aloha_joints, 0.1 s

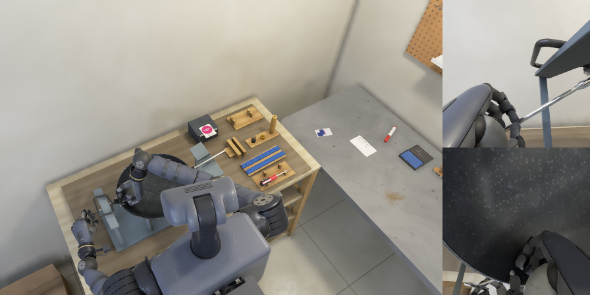R joints 50 1 -48 72 60 -90 161, 550 121 180, 15 87 -47, -37 -39 -84, 5, tips 17 32 106, 18 62 108, 6 44 75, -10 40 66, -21 40 59. L joints -1 6 11 83 119 -30 -81, 584 242 106, 72 -54 -43, -64 -27 -72, 0, tips 17 -40 105, 19 -54 107, 7 -45 63, -10 -43 56, -22 -41 51. Torso joints 773. Base. Camera -297 180 1478, 52 -33 -78, -51 -86 2
[-0.020, 0.107, 0.198, 1.445, 2.083, -0.525, -1.411, 0.00, 0.017, -0.040, 0.105, 0.019, -0.054, 0.107, 0.007, -0.045, 0.063, -0.010, -0.043, 0.056, -0.022, -0.041, 0.051, 0.874, 0.017, -0.840, 1.258, 1.047, -1.564, 2.816, 0.06, 0.017, 0.032, 0.106, 0.018, 0.062, 0.108, 0.006, 0.044, 0.075, -0.010, 0.040, 0.066, -0.021, 0.040, 0.059, 0.773, 0.000, 0.000, 0.000]

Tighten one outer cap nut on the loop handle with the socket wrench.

[-0.011, 0.075, 0.232, 1.426, 2.105, -0.562, -1.471, 0.01, 0.021, -0.063, 0.091, 0.027, -0.026, 0.076, 0.007, -0.045, 0.063, -0.011, -0.042, 0.056, -0.021, -0.041, 0.052, 0.875, 0.016, -0.840, 1.257, 1.047, -1.564, 2.816, 0.06, 0.017, 0.032, 0.106, 0.018, 0.061, 0.108, 0.006, 0.044, 0.075, -0.010, 0.040, 0.066, -0.021, 0.040, 0.059, 0.773, 0.000, 0.000, 0.000]
